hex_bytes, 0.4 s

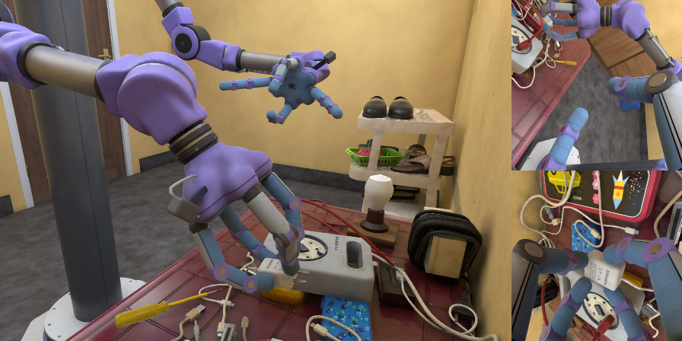R 33 244 372, 57 82 -12, -43 41 81, 40, tips 0 -27 175, 30 -6 176, -5 32 177, -23 0 173. L 41 58 737, -47 28 -84, 3 -94 -34, 42, tips 0 31 179, 146 0 157, 0 -30 179, -144 0 160. Camera 893, 0 29 96, 100 -1 0

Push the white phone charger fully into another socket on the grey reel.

68769B4F28726F5744DF280080080080080080080080080080080080082C80578671671BDF6BF880080D8008008008008007F3800800800800
